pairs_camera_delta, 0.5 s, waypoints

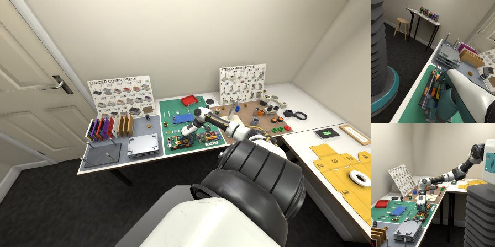R 12 123 807, -3 80 60, -98 10 -18, 17, tips 17 25 106, 17 69 107, 6 44 74, -10 41 66, -21 39 60. Base. Head -47 49. Camera 1504, 0 -65 -76

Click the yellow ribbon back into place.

position x=+0 y=-3 z=-4 rotation rx=+0.1 ry=+0.0 rz=+0.0 grip=+1 thumb thumb_x=-1 thumb_y=+0 thumb_z=+0 index index_x=+0 index_y=+0 index_z=+0 middle middle_x=-1 middle_y=+0 middle_z=+0 ring ring_x=+0 ring_y=+0 ring_z=+0 little little_x=+0 little_y=+0 little_z=-1
